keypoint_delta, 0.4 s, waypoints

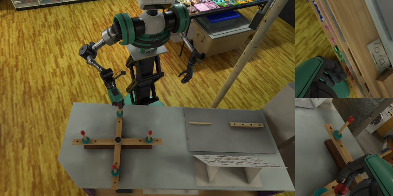R -102 1024 692, 0 100 0, 56 0 -83, 19, tips 15 29 124, 25 63 125, 6 64 125, -10 43 56, -22 41 51. L 375 1162 1064, -79 42 -45, -57 -77 29, 52, tips 15 -13 124, 21 -80 125, 4 -81 125, -12 -80 121, -27 -83 110. Base. Camera 2077, 6 80 59, 100 -8 0

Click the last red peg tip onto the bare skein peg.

R500489500494501509506501491t500495500i500506500m500506500r500498506l501498505 L500500500t500501500i500500500m500499500r500500500l500501500 B500500500
